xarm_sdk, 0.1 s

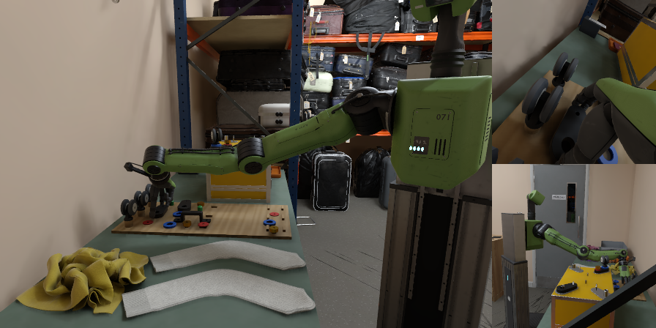R 377 -733 31, 9 -13 -99, -81 -59 0, 89, tips 14 -3 124, 25 100 125, 6 101 125, -10 40 60. Base. Camera 896 153 391, -72 -66 -20, -68 74 0
arm.set_servo_cartesian([376.5, -732.7, 31.5, -179.9, -9.0, -54.1])
arm.set_gripper_position(787)
arm.move_thumb(14.2, -3.4, 124.3)
arm.move_index(24.5, 100.1, 125.0)
arm.move_middle(5.7, 100.9, 125.2)
arm.move_ring(-9.8, 40.4, 60.5)
base.move(0.0, 0.0, 0.0)

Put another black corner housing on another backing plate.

arm.set_servo_cartesian([376.5, -733.0, 54.7, -180.0, -8.8, -54.1])
arm.set_gripper_position(655)
arm.move_thumb(15.8, 29.1, 123.9)
arm.move_index(22.8, 81.6, 127.1)
arm.move_middle(5.9, 86.5, 125.2)
arm.move_ring(-9.9, 40.9, 57.9)
